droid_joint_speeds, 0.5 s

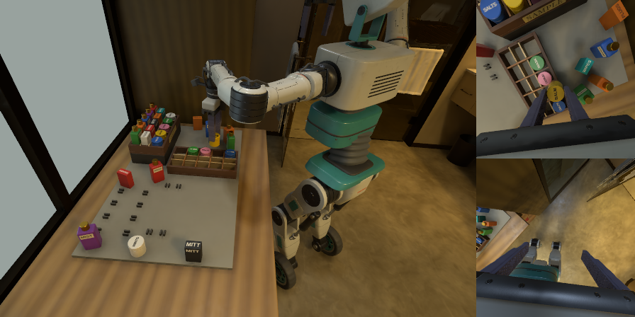R joints 152 20 -113 86 -34 99 -122, 362 -87 442, 0 0 -100, 0 -100 0, 128. L joints 75 109 -77 127 92 -85 56, 266 466 127, 1 0 -100, 61 -79 0, 41. Torso joints 356. Base. Camera -470 880 664, 64 -47 -61, -55 -83 6

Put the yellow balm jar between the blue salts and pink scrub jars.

[0.00, 0.00, 0.00, 0.00, 0.00, 0.00, 0.00, 0.00, -0.09, 0.16, -0.14, 0.12, -0.08, 0.20, 0.49, 0.70, 0.000, 0.000, 0.000, 0.000]
